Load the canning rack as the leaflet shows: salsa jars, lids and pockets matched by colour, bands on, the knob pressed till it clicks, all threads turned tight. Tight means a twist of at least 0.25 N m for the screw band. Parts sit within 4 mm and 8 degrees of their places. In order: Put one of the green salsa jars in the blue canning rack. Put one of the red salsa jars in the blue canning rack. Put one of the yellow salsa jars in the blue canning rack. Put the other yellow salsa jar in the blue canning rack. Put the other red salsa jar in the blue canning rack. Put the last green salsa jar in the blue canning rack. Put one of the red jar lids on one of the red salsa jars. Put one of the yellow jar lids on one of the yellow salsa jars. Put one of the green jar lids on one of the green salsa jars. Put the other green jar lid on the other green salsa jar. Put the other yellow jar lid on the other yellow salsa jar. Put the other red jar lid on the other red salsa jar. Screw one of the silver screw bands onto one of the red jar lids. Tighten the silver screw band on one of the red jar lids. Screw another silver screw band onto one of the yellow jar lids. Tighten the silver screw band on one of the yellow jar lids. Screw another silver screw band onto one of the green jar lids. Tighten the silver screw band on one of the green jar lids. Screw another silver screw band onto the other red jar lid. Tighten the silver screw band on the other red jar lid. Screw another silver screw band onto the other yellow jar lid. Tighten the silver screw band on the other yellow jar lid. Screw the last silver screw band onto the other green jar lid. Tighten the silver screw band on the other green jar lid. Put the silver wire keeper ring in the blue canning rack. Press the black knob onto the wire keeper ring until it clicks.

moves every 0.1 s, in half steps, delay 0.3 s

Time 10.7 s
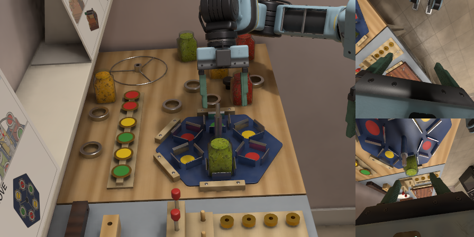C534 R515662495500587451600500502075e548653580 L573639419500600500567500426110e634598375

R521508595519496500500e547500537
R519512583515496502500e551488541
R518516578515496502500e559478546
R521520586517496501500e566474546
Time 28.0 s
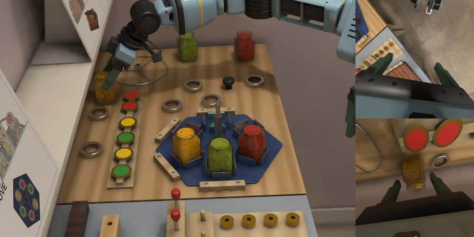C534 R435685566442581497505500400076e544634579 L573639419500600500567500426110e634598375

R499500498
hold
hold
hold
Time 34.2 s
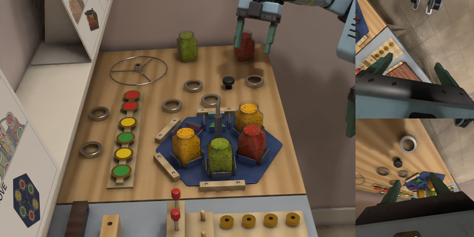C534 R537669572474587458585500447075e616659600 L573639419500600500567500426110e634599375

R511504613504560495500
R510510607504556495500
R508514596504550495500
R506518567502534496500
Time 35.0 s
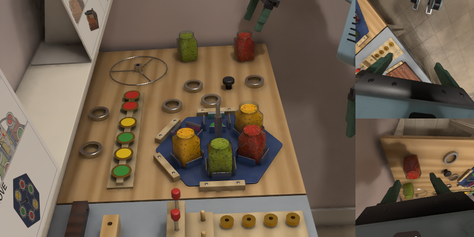C534 R543673615460591490523500403075e630655598 L573639419500600500567500426110e634599375

hold
hold
hold
R493518497500502500500
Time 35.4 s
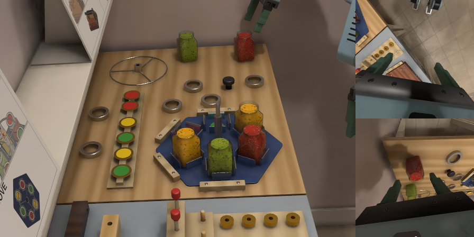C534 R543674616460591491521500402075e630655598 L573639419500600500567500426110e634599375

R484538493
R474556493
R470566493
R478550495
R489526497
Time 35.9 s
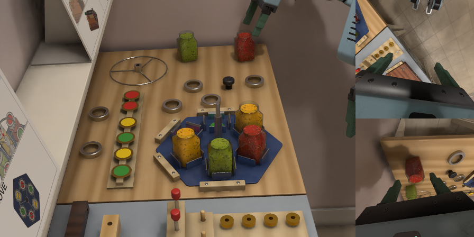C534 R541678615460591492520500402075e630657598 L573639419500600500567500426110e634599375

R497510499
hold
R500500500
R500500500502500499470
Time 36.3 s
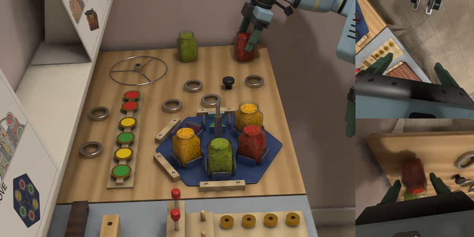C534 R536688614460591492520500402075e628661597 L573639419500600500567500426110e634599375

hold
R500500500500500500500
hold
hold
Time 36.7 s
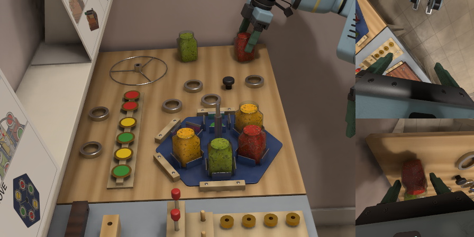C534 R536689614460591492520500402068e628662597 L573639419500600500567500426110e634599375

hold
R500498500
R500488500
R499478498
R496474490500498500500
R492472479500494500500
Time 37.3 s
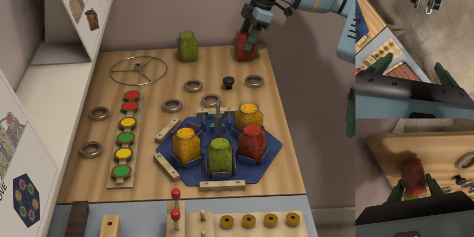C534 R536689614460591492520500402056e628661597 L573639419500600500567500426110e634599375

R479470452500488500500
R466470422500482500500
R460472405500478500500
R457478400498476501500
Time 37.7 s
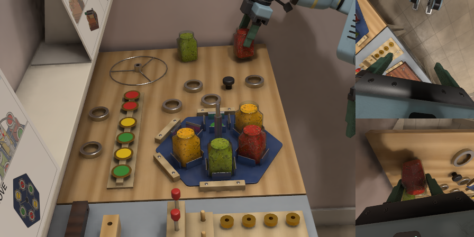C534 R535684612461592491522500402056e626659598 L573639419500600500567500426110e634599375

R455484398498476501500
R457486397500476500500
R457486397500476500500
R457488400498476501500
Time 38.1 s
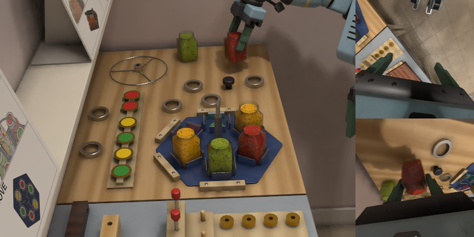C534 R526678593462591485537500407056e618657601 L573639419500600500567500426110e634599375

R455490398498476501500
R457492397500476500500
R457494397501476502500
R457496400501476502500
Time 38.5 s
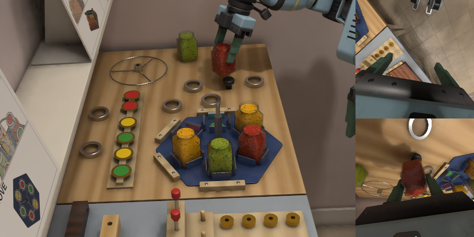C534 R516676570466591478554500416056e603655602 L573639419500600500567500426110e634599375

R457496400500476500500
R457498400498476501500
R458500399498476501500
R459502400500478500500
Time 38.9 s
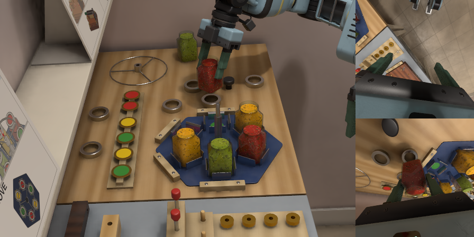C534 R506675548470592473568501427056e584650601 L573639419500600500567500426110e634599375

R460508409500480500500
R466512422498482501500
R478514450498488501500
R489512479498494501500
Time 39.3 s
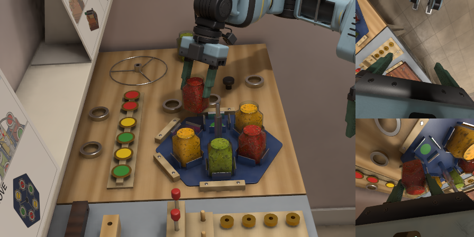C534 R496675525476592468580500440056e564644594 L573639419500600500567500426110e634599375

R497506495
hold
hold
hold
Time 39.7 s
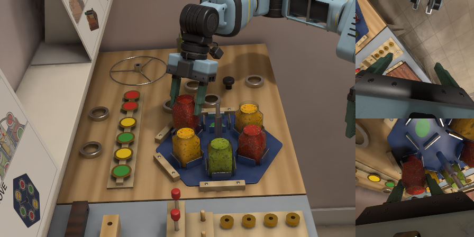C534 R491679514479591465586500449056e554640588 L573639419500600500567500426110e634599375

R500512500
R498526501
R499534503
R501534502
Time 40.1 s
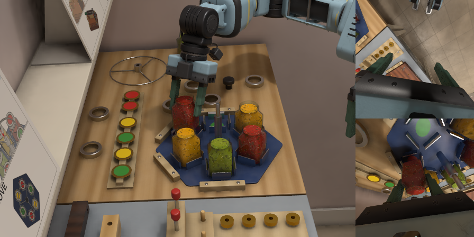C534 R491679513479591465586500449056e554640588 L573639419500600500567500426110e634599375

R501524502
R500512500501500502514
hold
R500502500
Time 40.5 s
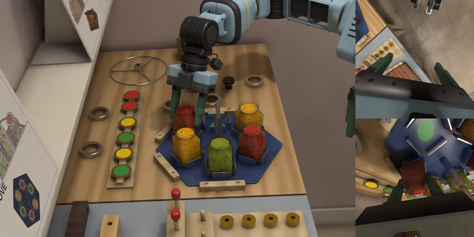C534 R491687514479591465586500449056e555640588 L573639419500600500567500426110e634599375

hold
R500498500
R500482500
R502466499
R502464499e498490501
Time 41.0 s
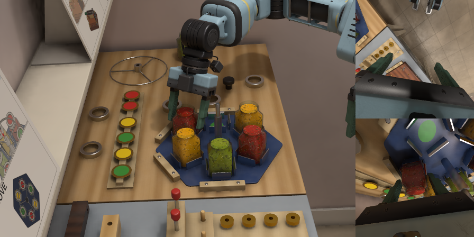C534 R491688514478591465586501449070e555640588 L573639419500600500567500426110e634599375

R501468502
R500466512499506498500
R500458526499518498506
R501456558502538499500
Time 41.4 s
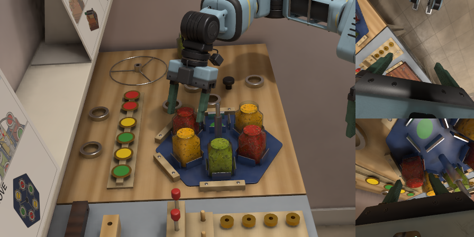C534 R491682514478591465586501449070e555639588 L573639419500600500567500426110e634599375

R503456588503556498500
R503464607502568496500
R500476610502572496500
R501484612502574496500e539508521
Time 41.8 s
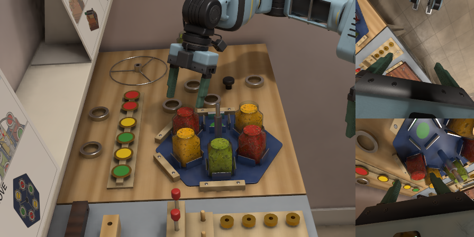C534 R491673520474591469577500436076e558641590 L573639419500600500567500426110e634599375

R503488614502574496500
R504494616501574494500
R503496614501574494500
R501498615501574494500
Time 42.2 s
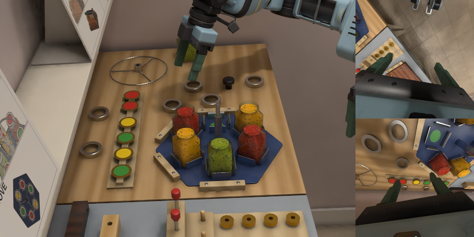C534 R492667544465593487533500406076e567645595 L573639419500600500567500426110e634599375

R501502615500574496500e517494508
R503504614498574497500
R504506613500572496500
R503510611500572496500
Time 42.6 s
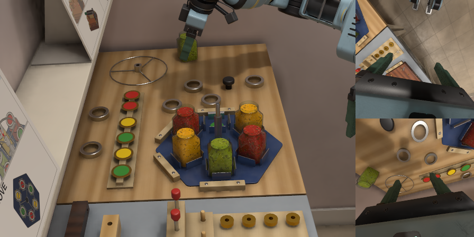C534 R493666570467594508477500403076e572646598 L573639419500600500567500426110e634599375

R501514608498570497500
R501518600497566499500
R500520592499560498500
R500522564499540498500
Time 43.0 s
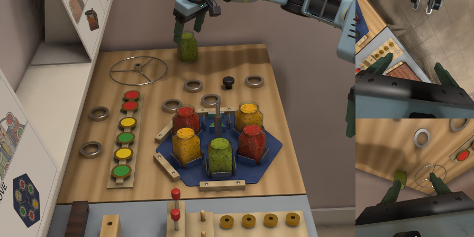C534 R494667595479595522428500431076e574645598 L573639419500600500567500426110e634598375

R500520533500522500500
R498512513
hold
hold
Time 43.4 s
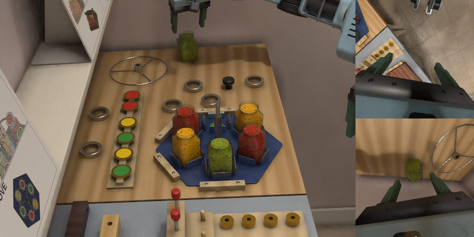C534 R495672615491596526405500468076e571645597 L573639419500600500567500426110e634598375

R498518504e507498503
R495538510
R492558517
R491566520
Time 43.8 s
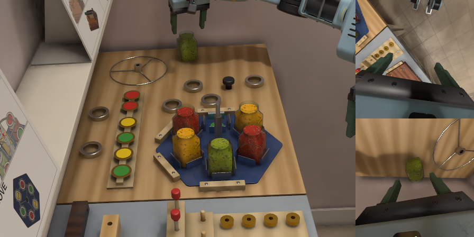C534 R495673616492596526404500471076e571645597 L573639419500600500567500426110e634598375

R495552515
R498528508501500502470
R499510503
R500502500500500500500
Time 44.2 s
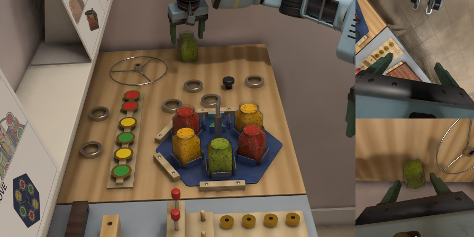C534 R493685620492596526404500471076e572646598 L573639419500600500567500426110e634599375

hold
hold
hold
R500498500
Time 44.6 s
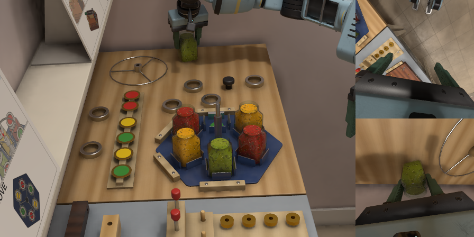C534 R493689621492596527404500471056e573647598 L573639419500600500567500426110e634599375

R500488500
R501478497
R500476493500496500500
R502474485500488500500
R509470457500464500500e522498510
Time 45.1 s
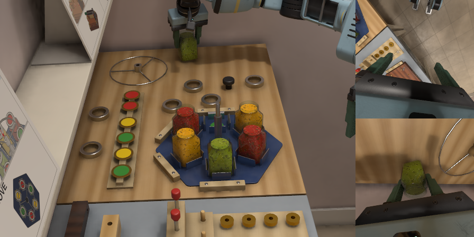C534 R493687621492596527404500471056e573647598 L573639419500600500567500426110e634599375

R515468429500440500500e537500514
R521472412500426500500
R520478403500418500500
R519484401499416498500
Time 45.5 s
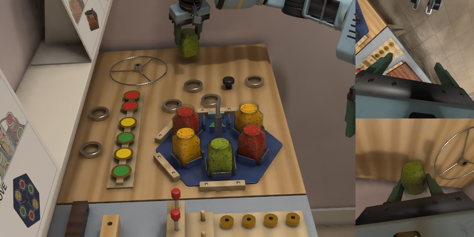C534 R494682614487596525412500453056e575647598 L573639419500600500567500426110e634599375

R519486401499416498500
R520488403500416500500e514504503
R520488400500416500500e506502501
R520490400499416498500e497500499
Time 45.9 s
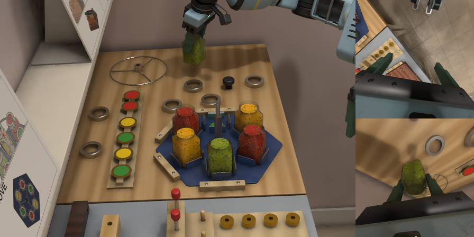C534 R498677593475596513456500410056e582649601 L573639419500600500567500426110e634598375

R519492401499416498500e489498497
R519496401499416498500e483498496
R520496400500416500500e474496493
R519496401500418500500e469494491
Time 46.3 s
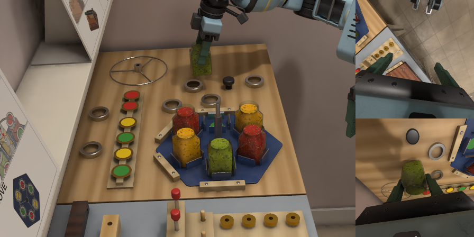C534 R502675571473596496518501402056e583650601 L573639419500600500567500426110e634599375

R520498400499416498500e459490488
R519502401499418498500e452488483
R518506404500420500500e447484479
R519510413500426500500e449478478
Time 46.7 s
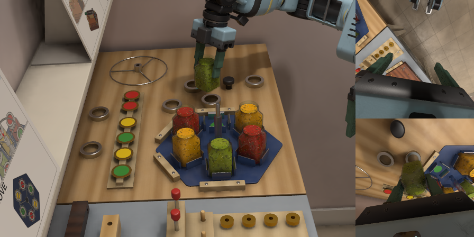C534 R506675549481596480574501432056e578649599 L573639419500600500567500426110e634598375

R516514427500438500500
R509512454498460501500
R503512479498480501500
hold
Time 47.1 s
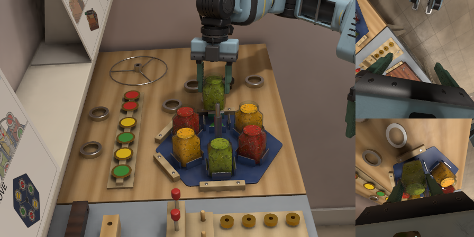C534 R510677529496596474599500485056e567645595 L573639419500600500567500426110e634599375

R500500500
hold
hold
R500512500
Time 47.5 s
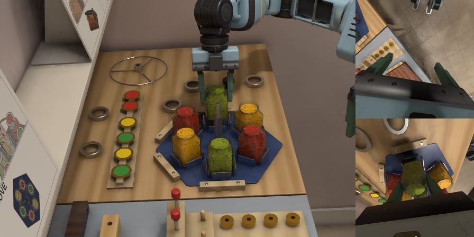C534 R511679524499596473600501499056e563643593 L573639419500600500567500426110e634599375

R502526499501500497500
R503532501
R500532500500500500500
R500522500
R500510500500500500514
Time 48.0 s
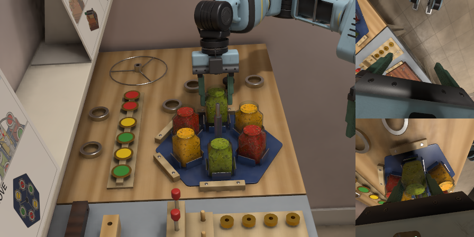C534 R511682524500596473600500499056e563644593 L573639419500600500567500426110e634599375

R500504500
hold
hold
R500496500
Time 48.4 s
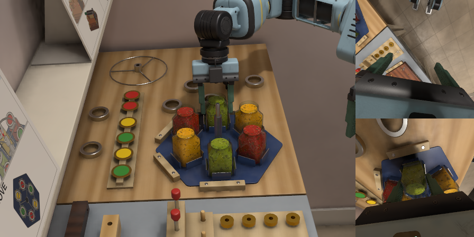C534 R511687524500596473600500499064e564644594 L573639419500600500567500426110e634599375

R500482500
R500466500
R500464500
R498468501
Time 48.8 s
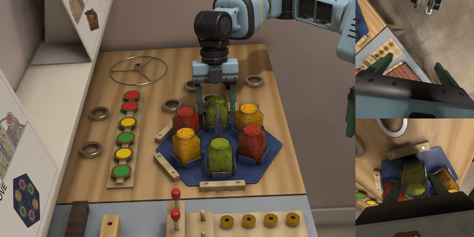C534 R511687524500596473600499499070e564644594 L573639419500600500567500426110e634599375

R492462503498502501500
R479456508498506501500
R448464523496514500500
R418476535493520500500e478484488
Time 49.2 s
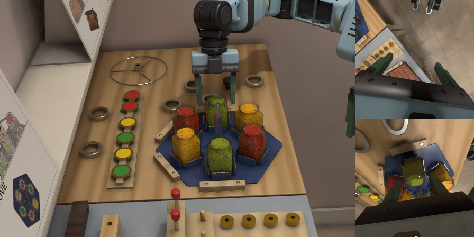C534 R511680524500596473600500499070e562644593 L573639419500600500567500426110e634599375

R403494541493524500500e478480488
R399510542492526503491
R399522542492526503500
R399528542492526503500
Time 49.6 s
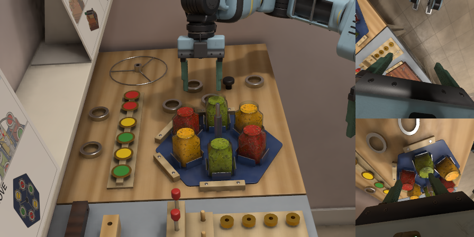C534 R500672529497595469599500489070e559642591 L573639419500600500567500426110e634599375

R400536541493526504500
R402542540494524506500
R408548534494520506500
R419548529496518505500
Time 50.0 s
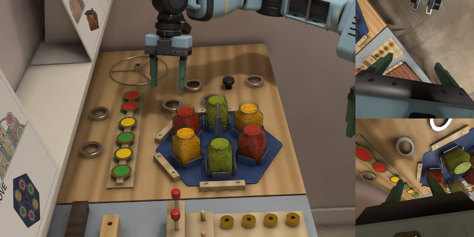C534 R478676539490593465595499470061e553638587 L573639419500600500567500426110e634599375

R442540520498512504500
R466530509499506503500
R486518504
hold
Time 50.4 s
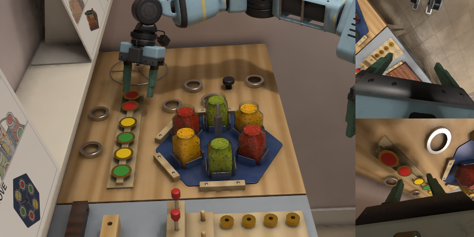C534 R458686547482591463589499455061e544634579 L573639419500600500567500426110e634599375

hold
hold
R498510501
R498520501
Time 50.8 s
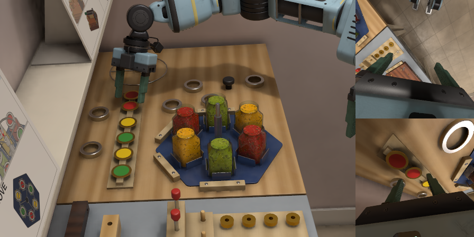C534 R453690548480591463588500453061e540633575 L573639419500600500567500426110e634599375

R500526500
R500528500
R500522500
R500510500500500500484
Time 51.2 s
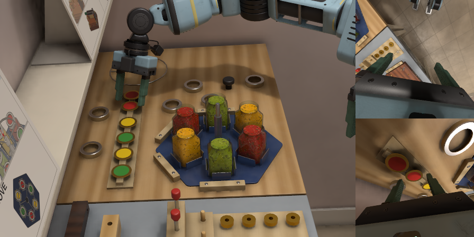C534 R453693548480591463588500453061e540634575 L573639419500600500567500426110e634599375

R500502500
hold
hold
hold
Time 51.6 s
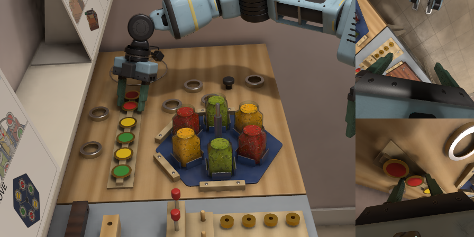C534 R453696548480591463588500453048e540634574 L573639419500600500567500426110e634599375

R500494500
R503486501
R511476498
R522468498
R544456491500496500500
R568446484499492498500
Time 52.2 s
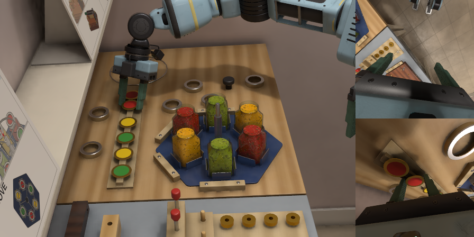C534 R454695548480591463588500453046e540634575 L573639419500600500567500426110e634599375

R581446475499488498500e552520550
R588452471500486500500
R592458466502484499500
R593462461499480498500
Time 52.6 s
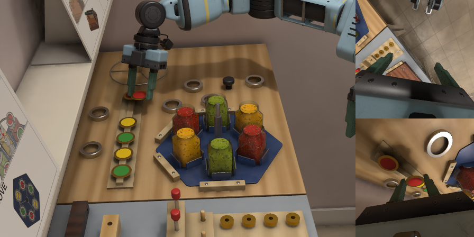C534 R463686546481591462590500455046e548637583 L573639419500600500567500426110e634599375

R593470456499478498500
R593474452499478498500
R592476447499476498500e522506512
R593480445501474497500e515498509
